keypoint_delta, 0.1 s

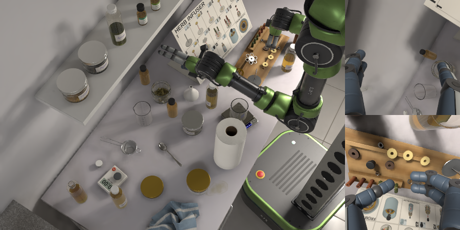R 364 1486 1198, -10 99 0, -21 -2 -98, 25, tips 0 -21 129, 12 21 130, -12 21 130. L -53 1283 969, -73 36 59, 50 86 10, 126, tips 0 75 145, 12 -74 147, -12 -74 147. Base. Camera 1588, -4 87 49, 100 5 0

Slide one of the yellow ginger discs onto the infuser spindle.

R530550517492500500489497492t500500500i500500500m500500500 L500500500 B500500500
